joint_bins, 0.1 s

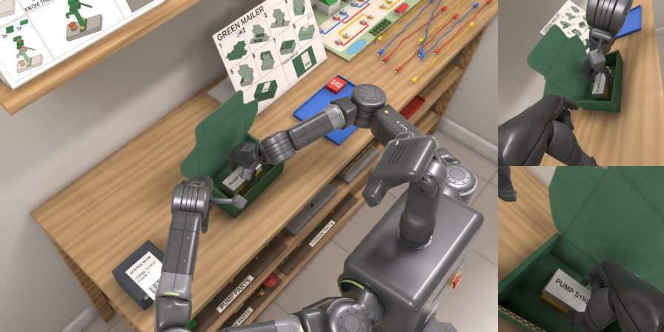R joints 94 22 -84 103 50 -87 77, 544 -15 860, 0 0 -100, 100 4 0, 26, tips 16 18 124, 15 72 125, 6 45 62, -10 43 56, -22 41 51. L joints 118 59 -95 112 100 -60 6, 490 177 962, 0 0 -100, -67 74 0, 72, tips 15 12 123, 15 -106 124, 6 -43 74, -10 -40 66, -22 -39 59. Torso joints 184. Base. Camera -11 593 2018, 39 -45 -81, -74 -67 2

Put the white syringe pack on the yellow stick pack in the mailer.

128 128 128 128 128 128 128 72 128 122 128 128 134 129 128 128 128 128 128 128 128 128 128 128 128 128 128 128 128 128 190 128 128 128 128 128 128 128 128 128 128 128 128 128 128 128 128 128 128 128
